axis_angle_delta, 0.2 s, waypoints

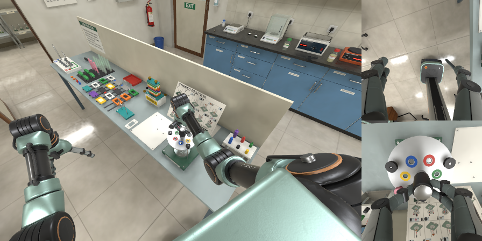R 587 -311 240, 8 -12 -99, 94 33 4, 30, tips 0 -23 145, 12 24 146, -12 23 146. L 603 218 322, 0 0 -100, 0 -100 0, 126, tips 0 75 145, 12 -74 147, -12 -74 147. Base. Head -29 47. Camera 125 -39 907, 59 -33 -74, -49 -87 0

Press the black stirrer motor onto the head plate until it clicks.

right position: 0.1 0.1 0.1; rotation: 0.11 -0.99 0.11 0.2; gripper: 1.5; thumb: 0.0 3.3 -1.5; index: 0.0 -2.9 -1.3; middle: 0.0 -2.9 -1.2
left position: 0.0 0.0 0.0
base: 0.0 0.0 0.0
head: -0.1 -0.1
